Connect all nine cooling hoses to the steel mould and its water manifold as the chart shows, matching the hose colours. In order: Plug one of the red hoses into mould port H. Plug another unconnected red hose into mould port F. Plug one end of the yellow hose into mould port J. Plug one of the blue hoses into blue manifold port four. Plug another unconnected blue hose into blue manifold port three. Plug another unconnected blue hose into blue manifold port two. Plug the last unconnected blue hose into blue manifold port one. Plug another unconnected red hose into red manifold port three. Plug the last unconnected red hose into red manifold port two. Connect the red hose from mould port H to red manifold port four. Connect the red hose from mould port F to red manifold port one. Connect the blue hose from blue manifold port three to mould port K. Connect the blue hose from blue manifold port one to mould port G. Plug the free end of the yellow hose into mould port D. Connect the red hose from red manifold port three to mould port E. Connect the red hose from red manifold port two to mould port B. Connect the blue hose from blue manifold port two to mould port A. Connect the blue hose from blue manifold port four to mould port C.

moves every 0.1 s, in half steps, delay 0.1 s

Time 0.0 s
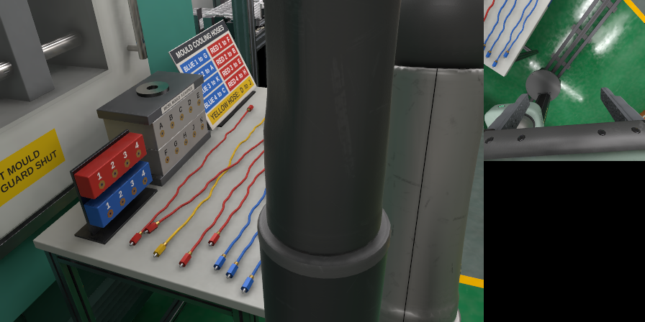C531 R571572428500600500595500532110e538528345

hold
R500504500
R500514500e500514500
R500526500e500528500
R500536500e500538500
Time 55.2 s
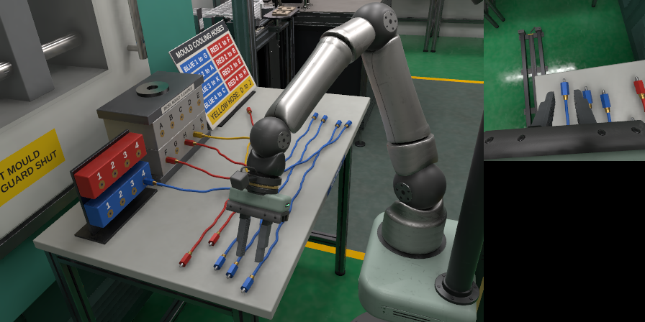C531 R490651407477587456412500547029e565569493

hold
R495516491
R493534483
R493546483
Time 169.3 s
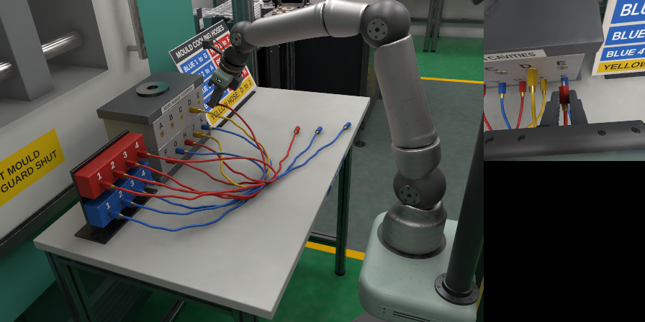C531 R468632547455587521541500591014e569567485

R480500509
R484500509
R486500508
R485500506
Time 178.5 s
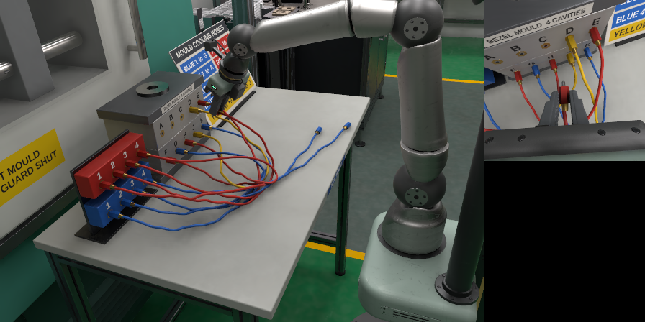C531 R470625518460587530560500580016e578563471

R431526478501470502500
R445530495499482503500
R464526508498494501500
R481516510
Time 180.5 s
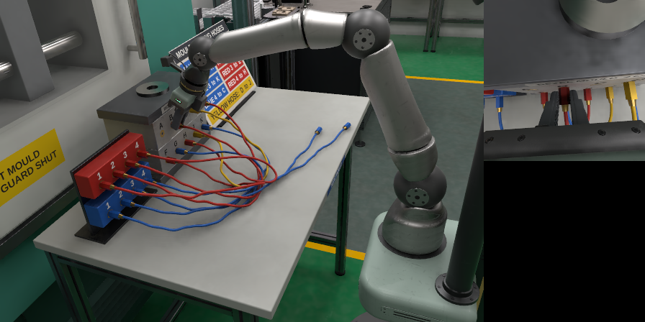C531 R445632517456588520542500591016e557570481

R494498501
R498498501
R500498500
R502498499
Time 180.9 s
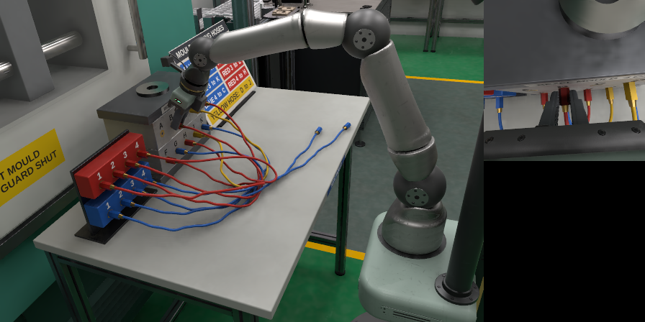C531 R445632517456587520542500591016e558569480

hold
hold
R502498499500500500515
R502498499500500500513
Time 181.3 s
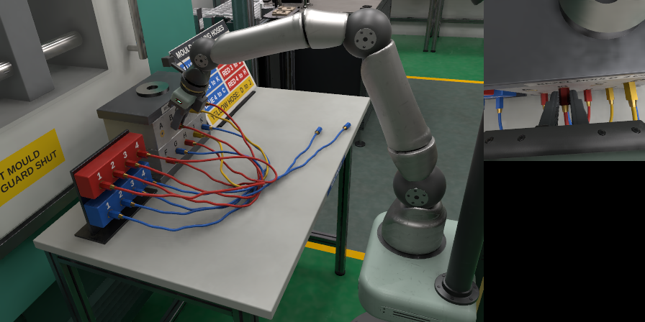C531 R445632517455587520542500591016e558569480

hold
hold
R507488496500502500500
R519466492500504500500
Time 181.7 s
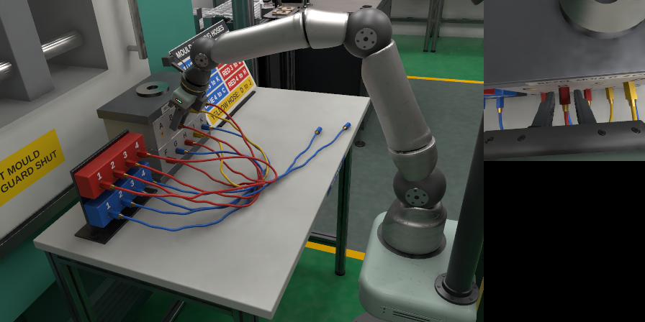C531 R445632516455587520541500591029e558569480

R538456495500514500500
R560462506500528500500
R574474519500534500500
R582490531502536499500
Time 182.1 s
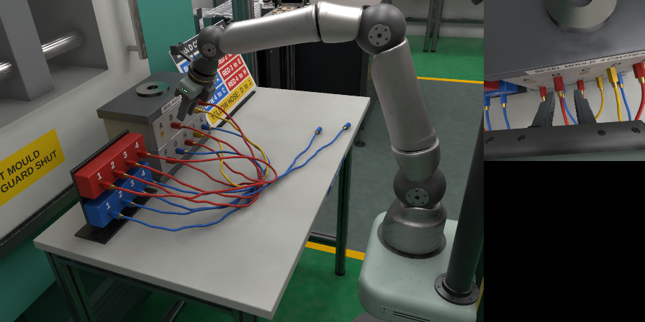C531 R454624516457587526552500585029e566566476

R585500536502538499500
R585502536500540500500
R583502537499538498500
R583502537499538498500
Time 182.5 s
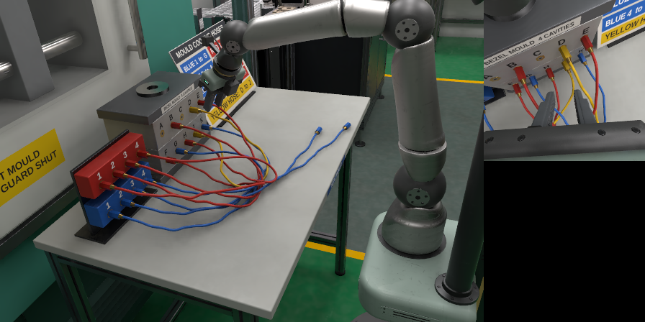C531 R472623523466586537574500567029e577563472

R585502536500538500500
R587502535500538500500
R585502536499538498500
R585502536499538498500
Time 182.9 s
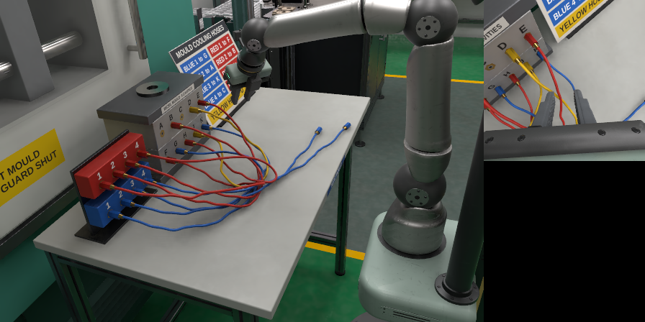C531 R491623531478586545590501543029e586562469

R585502536500538500500
R584504534502538499500
R582510535501538497500
R582516535499538498500
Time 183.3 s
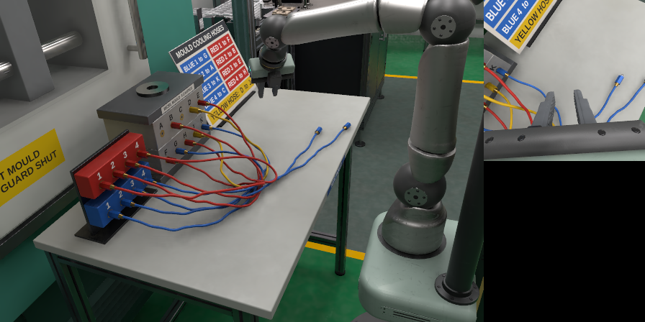C531 R510624539492586550599501515029e593562466

R581526533500538500500
R576536532500538500500
R570550528500538500500
R561562524499538498500
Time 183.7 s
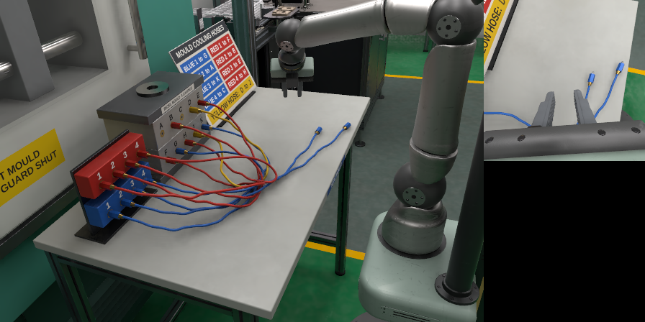C531 R528629547507587550599500486029e595562465

R552568520499538498500
R546572518500536500500
R540564515502530499500
R531548511500524500500
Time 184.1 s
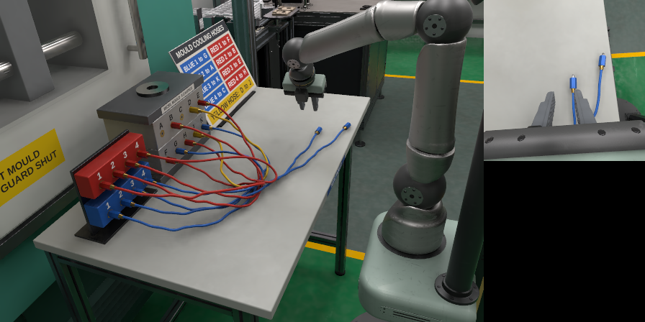C531 R540644552521587545591500458029e591562468

R517528507500514500500
R508510502500506500500
hold
R500500500
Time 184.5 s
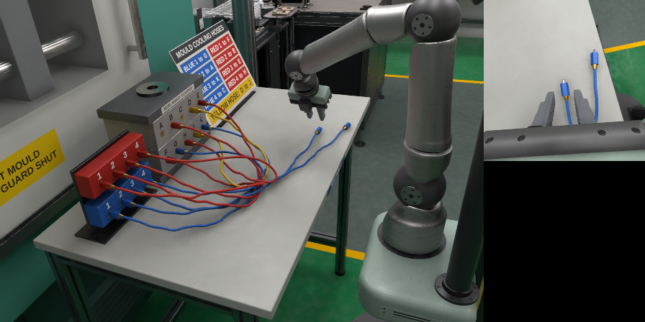C531 R544651553526587543585500448029e588562471

hold
R502510504500498500500
R507526512500494500500
R509538516500492500500
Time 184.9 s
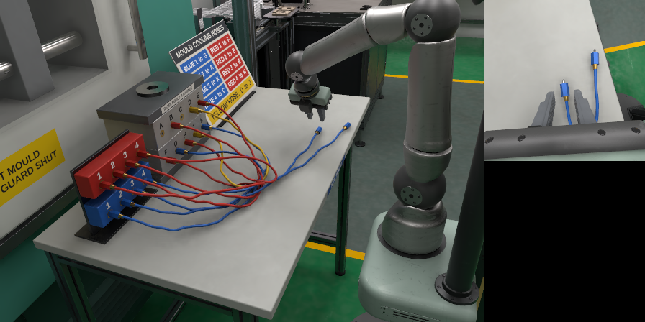C531 R545653554526587543586500449029e587562471

R508546511500492500500
R504544507500492500500
R502538504
R500526500
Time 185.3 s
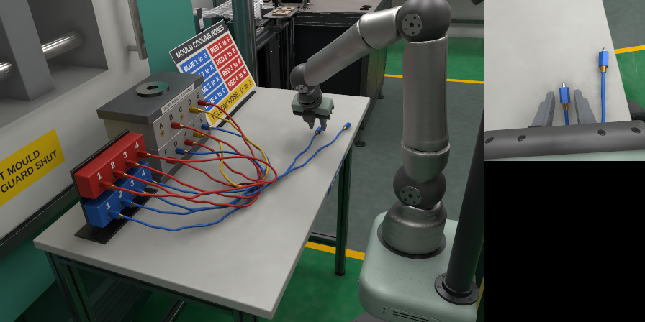C531 R546662556523587544589500454029e584562474

R500514500
hold
hold
R500500500500500500471
